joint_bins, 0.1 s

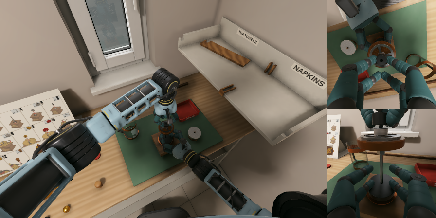R joints -15 16 -25 87 -14 13 111, 451 -82 99, 84 50 -20, 51 -86 0, 31, tips 19 -24 131, 19 23 131, -19 24 131, -19 -24 131. L joints 56 -8 -65 59 -133 94 149, 475 -78 201, 0 -1 -100, -2 100 -1, 15, tips 18 15 131, 19 -16 131, -19 -6 128, -19 6 128. Torso joints 888. Base. Camera 121 -12 760, 59 -10 -80, -16 -99 0

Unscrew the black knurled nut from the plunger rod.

128 128 128 128 128 128 128 72 128 128 128 128 128 128 128 128 128 128 128 128 128 128 128 129 128 129 131 0 128 128 128 128 128 128 128 128 128 128 128 128 128 128 128 128
